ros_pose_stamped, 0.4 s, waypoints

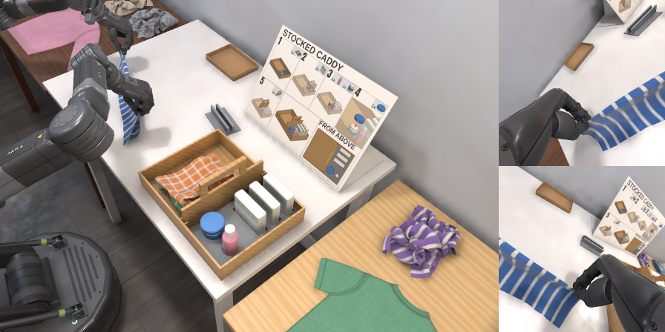R 517 -15 948, -6 1 -100, 99 -16 -7, 0, tips 14 38 125, 24 47 125, 6 51 125, -10 43 56, -22 42 51. L 566 304 949, -7 1 -100, -98 16 8, 0, tips 15 -40 124, 25 -49 125, 6 -49 125, -10 -43 56, -22 -42 51. Base. Camera 345 -1006 1805, 31 57 -76, 88 -47 1
right_pose: {position: {x: 0.5166, y: -0.0151, z: 0.9481}, orientation: {x: -0.761, y: -0.648, z: 0.022, w: 0.024}}
right_gripper: {position: 0.0000}
right_thumb: {thumb_x: 0.0137, thumb_y: 0.0379, thumb_z: 0.1245}
right_index: {index_x: 0.0238, index_y: 0.0469, index_z: 0.1246}
right_middle: {middle_x: 0.0057, middle_y: 0.0509, middle_z: 0.1250}
right_ring: {ring_x: -0.0101, ring_y: 0.0429, ring_z: 0.0558}
right_little: {little_x: -0.0219, little_y: 0.0417, little_z: 0.0512}
left_pose: {position: {x: 0.5664, y: 0.3040, z: 0.9486}, orientation: {x: 0.649, y: -0.760, z: -0.028, w: 0.025}}
left_gripper: {position: 0.0000}
left_thumb: {thumb_x: 0.0146, thumb_y: -0.0399, thumb_z: 0.1244}
left_index: {index_x: 0.0251, index_y: -0.0485, index_z: 0.1252}
left_middle: {middle_x: 0.0063, middle_y: -0.0491, middle_z: 0.1255}
left_ring: {ring_x: -0.0099, ring_y: -0.0432, ring_z: 0.0559}
left_little: {little_x: -0.0219, little_y: -0.0419, little_z: 0.0508}
base: {forward: 0.0000, left: 0.0000, turn_left: 0.000}

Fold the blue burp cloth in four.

right_pose: {position: {x: 0.5401, y: -0.0191, z: 0.9267}, orientation: {x: -0.760, y: -0.647, z: 0.044, w: 0.054}}
right_thumb: {thumb_x: 0.0202, thumb_y: 0.0768, thumb_z: 0.1034}
right_index: {index_x: 0.0165, index_y: 0.0291, index_z: 0.1154}
right_middle: {middle_x: 0.0045, middle_y: 0.0326, middle_z: 0.1138}
right_ring: {ring_x: -0.0106, ring_y: 0.0425, ring_z: 0.0563}
right_little: {little_x: -0.0213, little_y: 0.0410, little_z: 0.0514}
left_pose: {position: {x: 0.5895, y: 0.3005, z: 0.9269}, orientation: {x: 0.649, y: -0.757, z: -0.055, w: 0.046}}
left_thumb: {thumb_x: 0.0205, thumb_y: -0.0772, thumb_z: 0.1030}
left_index: {index_x: 0.0169, index_y: -0.0302, index_z: 0.1154}
left_middle: {middle_x: 0.0043, middle_y: -0.0308, middle_z: 0.1137}
left_ring: {ring_x: -0.0102, ring_y: -0.0431, ring_z: 0.0556}
left_little: {little_x: -0.0216, little_y: -0.0419, little_z: 0.0508}
